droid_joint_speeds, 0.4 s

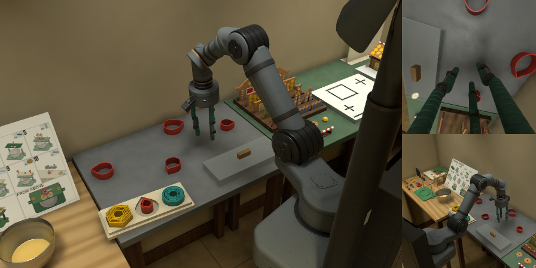R joints 23 -17 38 91 -21 61 23, 608 -118 73, -1 -6 -100, 68 74 -5, 53. Torso joints 722. Base. Camera -233 677 944, 59 -53 -61, -68 -73 -2

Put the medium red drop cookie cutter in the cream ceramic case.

[0.22, 0.29, 0.49, -0.92, 0.01, 0.52, -0.95, 0.59, 0.000, 0.000, 0.000, 0.000]
